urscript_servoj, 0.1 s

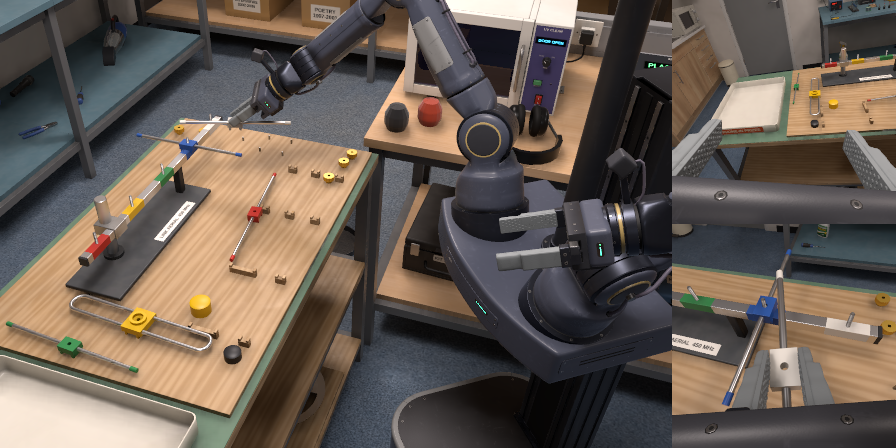R joints 38 26 -12 95 92 20 60, 509 -592 180, 76 -23 -61, -30 -95 0, 25. L joints 2 -49 -18 133 32 46 91, 295 255 422, 84 -44 -31, -52 -81 -27, 110. Torso joints 552. Base. Camera 709 816 972, -24 -75 -62, -95 30 1
servoj([0.6683, 0.4528, -0.2161, 1.6565, 1.6133, 0.3476, 1.0513]) # right
rq_move(198) # right
servoj([0.0305, -0.8541, -0.3135, 2.3175, 0.5651, 0.7974, 1.5905]) # left
rq_move(0) # left
set_torso([0.552])
set_base([0.000, 0.000, 0.0000])

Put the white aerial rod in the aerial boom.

servoj([0.6462, 0.4957, -0.2226, 1.5812, 1.7626, 0.2113, 1.0429]) # right
rq_move(254) # right
set_base([0.000, 0.000, -0.0001])
